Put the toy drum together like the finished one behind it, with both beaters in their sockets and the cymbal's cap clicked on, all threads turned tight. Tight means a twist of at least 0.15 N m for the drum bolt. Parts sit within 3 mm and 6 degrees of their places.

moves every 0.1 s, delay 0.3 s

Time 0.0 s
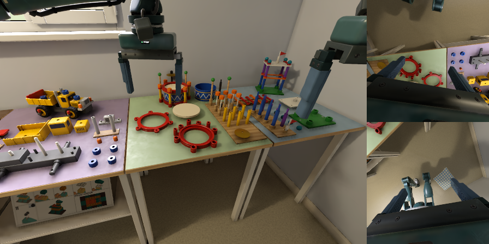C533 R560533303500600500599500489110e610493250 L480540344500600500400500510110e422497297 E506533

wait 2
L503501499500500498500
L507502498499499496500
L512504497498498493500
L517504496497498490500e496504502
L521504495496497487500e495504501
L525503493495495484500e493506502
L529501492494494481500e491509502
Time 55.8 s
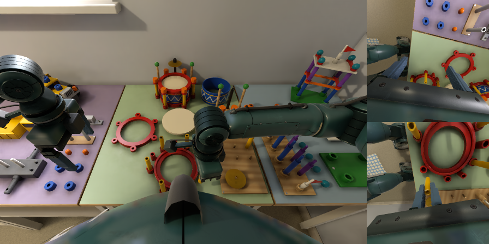C548 R510615299501600500479500598014e584559304 L430593307500600500499500600100e369543263 E500548

R500501500
hold
hold
hold
hold
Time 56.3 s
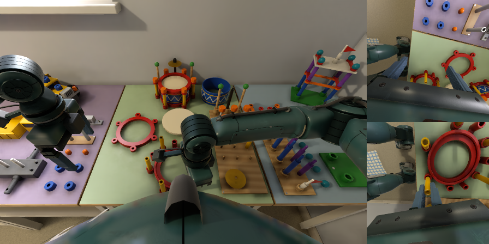C548 R506617297500600500473500596014e580561305 L430593307500600500499500600100e369543263 E500548

hold
R500501500
R500503500
R500506500
R500508501
R500510501
R500510500
R500506499
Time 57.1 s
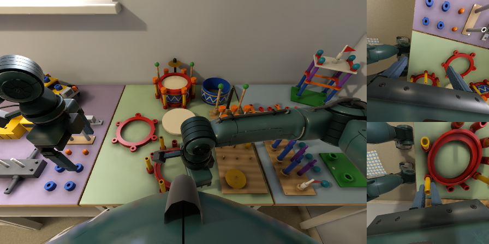C548 R506619297500600500473500596014e580561304 L430593307500600500499500600100e369543263 E500548

hold
hold
R500501500500500500518
hold
hold
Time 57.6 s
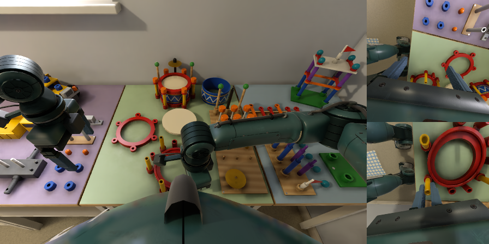C548 R506622297500600500473500596014e580563304 L430593307500600500499500600100e369543263 E500548

hold
hold
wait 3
R500491500
R500475500
R508467506500506500500
